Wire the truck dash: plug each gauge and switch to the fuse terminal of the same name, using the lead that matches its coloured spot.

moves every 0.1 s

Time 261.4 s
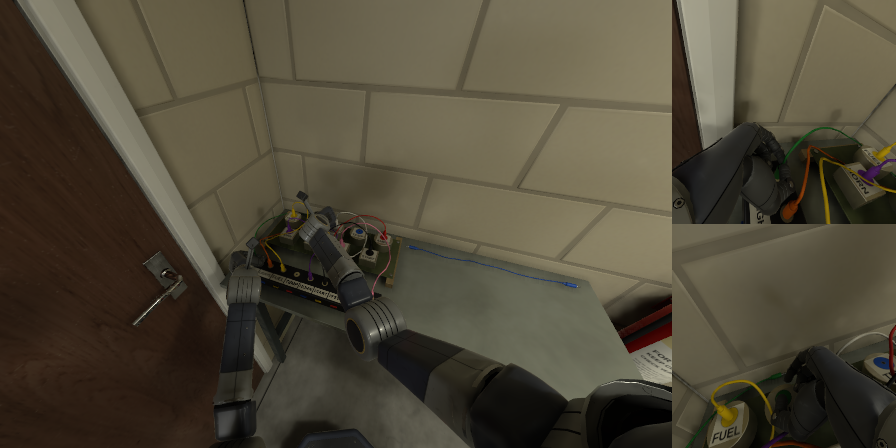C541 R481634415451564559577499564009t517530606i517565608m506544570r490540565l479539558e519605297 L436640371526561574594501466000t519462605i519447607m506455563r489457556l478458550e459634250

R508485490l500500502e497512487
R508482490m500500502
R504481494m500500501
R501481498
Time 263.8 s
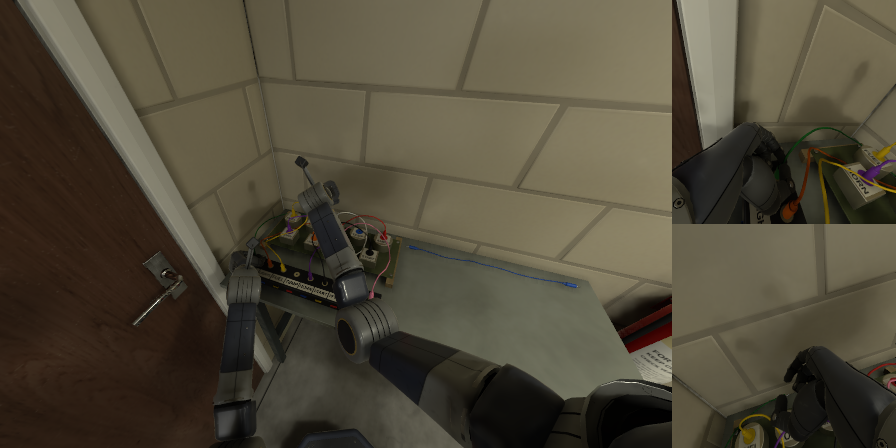C541 R483607412451564559577499564009t517529606i518565608m507544574r490540566l478539560e515603296 L436641371526561574594501466000t519462605i519447607m506455563r489457556l478458550e459634250

hold
hold
hold
hold
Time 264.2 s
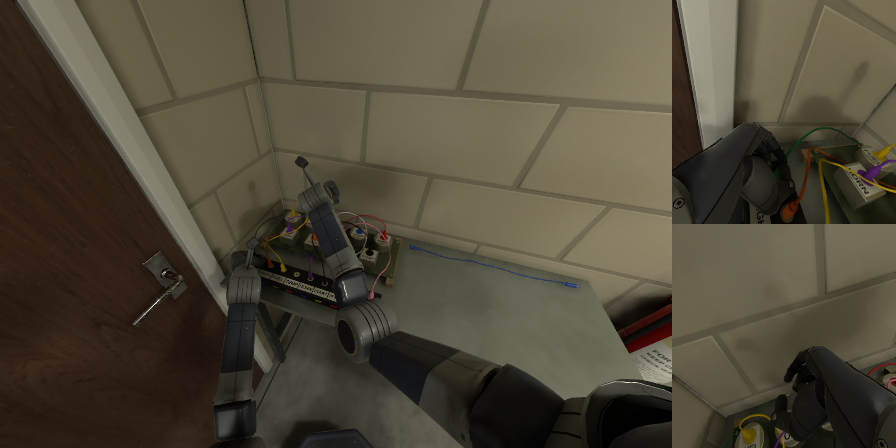C541 R483607412451564559577499564009t517529606i518565608m507544574r490540566l478539560e515603296 L436641371526561574594501466000t519462605i519447607m506455563r489457556l478458550e459634250

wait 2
L500512497
L500507498499500500500t499495498i501506497m500501501r500501501l500501501
L500501499500500500500t499501500i500499499m500501505r500500503
L501500499t499507501i499491500m500500508r500502508l501502505
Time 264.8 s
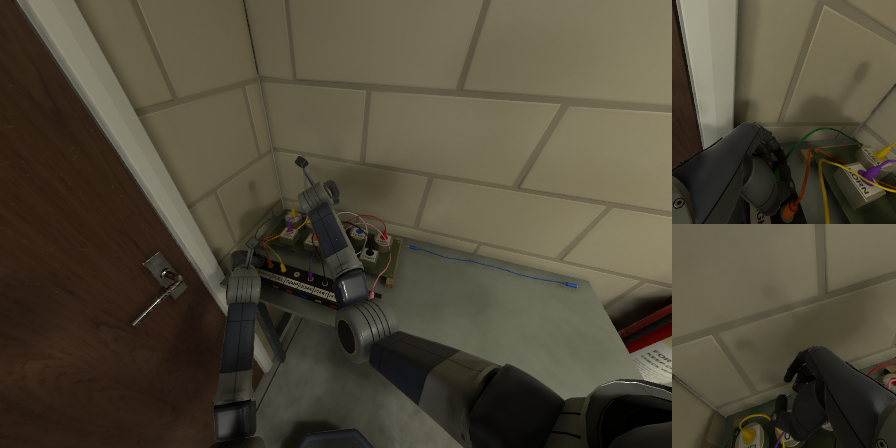C541 R483607412451564559577499564009t517529606i518565608m507544574r490540566l478539560e515603295 L436640371526562574594501466000t519463605i519447607m506456564r490457557l477459551e460634250

L501500499t498509503i498489500m500501510r500502509l501502507
Lt499508502i498489500m500502505
L500499498501500500500t499504501i499495501m500501504r500501503
Li500499500l501500502
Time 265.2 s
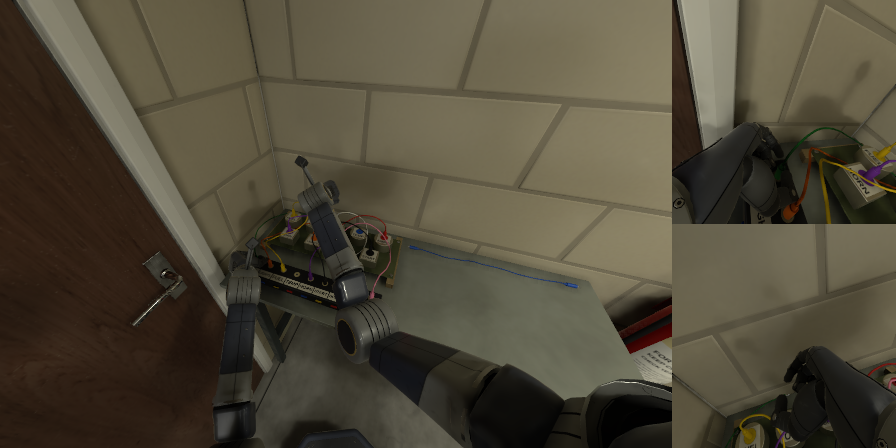C541 R483607412451564559577499564009t517529606i518565608m507544574r490540566l478539560e515603295 L436641371526561574594501466010t517470607i517435607m506457573r490459565l478461558e460634249

L501499499500500500500
L501502500497500501500t500501500
L501505499495500502500
L502507499493500502500
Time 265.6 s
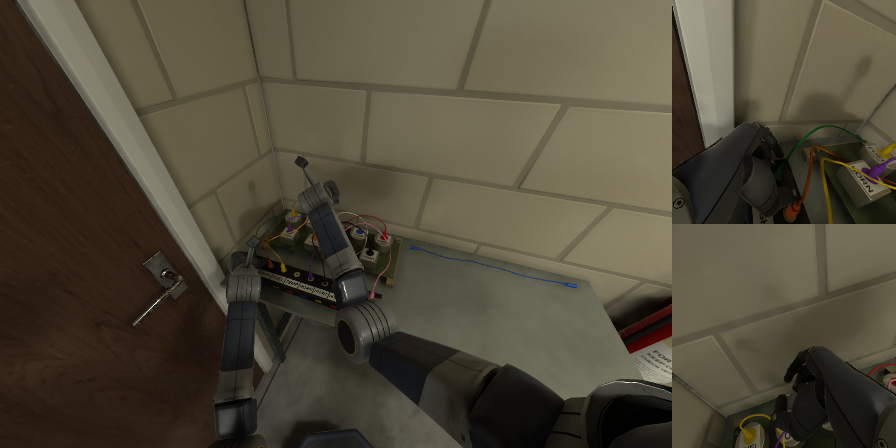C541 R483607412451564559577499564009t517529606i518565608m507544574r490540566l478539560e515603295 L436642370526565571594500466009t518470606i518435607m506457574r490460566l479461559e460634250

L503507500493500502500t499501500
L503505501
L503502500499500501500
hold
Lt500503500
